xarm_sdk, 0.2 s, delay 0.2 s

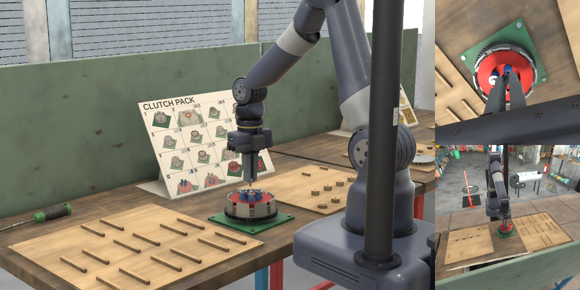R 425 62 972, 0 0 -100, -8 -100 0, 9. Base. Camera -756 1048 1422, 78 -58 -23, -60 -80 -2
arm.set_servo_cartesian([424.6, 62.3, 972.0, -179.9, 0.1, -4.7])
arm.set_gripper_position(69)
base.move(0.0, 0.0, 0.0)

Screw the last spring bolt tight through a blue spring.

arm.set_servo_cartesian([424.5, 61.5, 969.1, -179.9, 0.1, -4.8])
arm.set_gripper_position(2)
base.move(0.0, 0.1, 0.0)
